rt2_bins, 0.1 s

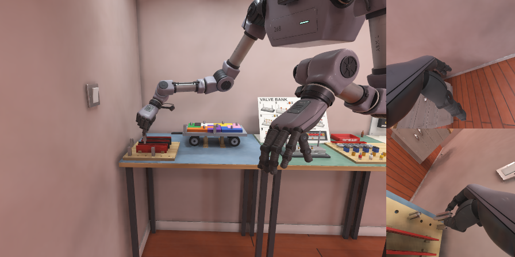R 534 -436 123, 31 -14 -94, 61 79 9, 3, tips 14 33 124, 21 58 126, 5 44 63, -12 42 56, -28 40 51. L 340 301 222, -1 9 -100, -100 4 2, 96, tips 15 12 123, 26 -105 124, 5 -106 125, -16 -106 122, -40 -102 103. Base. Camera 702 661 415, -35 -90 -24, -93 36 0

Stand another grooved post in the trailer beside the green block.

0 128 128 128 128 128 128 255 128 128 128 128 128 128 128 128 128 128 128 128 128 128 128 128 128 128 128 128 128 0 128 128 128 128 128 128 128 128 128 128 128 128 128 128 128 128 128 128
